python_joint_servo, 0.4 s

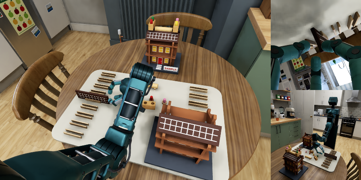R joints 17 24 102 19 -108 -112, 518 24 65, 9 78 -62, -44 59 68, 23, tips 0 -20 153, 17 10 153, -18 10 153. Torso joints 543. Base. Camera 100 -176 588, 66 15 -74, 17 -98 -5
arm.servo_j([0.289, 0.416, 1.781, 0.336, -1.885, -1.960])
arm.gripper.move(0.023)
arm.move_thumb(0.000, -0.020, 0.153)
arm.move_index(0.017, 0.010, 0.153)
arm.move_middle(-0.018, 0.010, 0.153)
torso.move(0.543)
base.move(0.000, 0.000, 0.000)

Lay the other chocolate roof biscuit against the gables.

arm.servo_j([0.238, 0.383, 1.762, 0.313, -1.822, -1.935])
arm.gripper.move(0.012)
arm.move_thumb(0.000, -0.014, 0.153)
arm.move_index(0.012, 0.007, 0.153)
arm.move_middle(-0.013, 0.007, 0.153)
